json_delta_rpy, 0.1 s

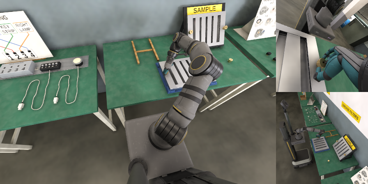R 429 -149 41, 0 0 -100, -70 72 0, 19, tips 14 17 91, 14 61 92, 5 36 62. Base. Camera 5 144 602, 49 -11 -87, -22 -98 0

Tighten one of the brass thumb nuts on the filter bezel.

{"arm": {"position": {"x": 0.4, "y": 0.2, "z": 0.3}, "rotation": {"roll": -0.2, "pitch": 0.0, "yaw": -0.4}, "grip": 0.18, "thumb": {"thumb_x": 0.0, "thumb_y": 2.5, "thumb_z": 0.0}, "index": {"index_x": 0.0, "index_y": -3.3, "index_z": 0.1}}}
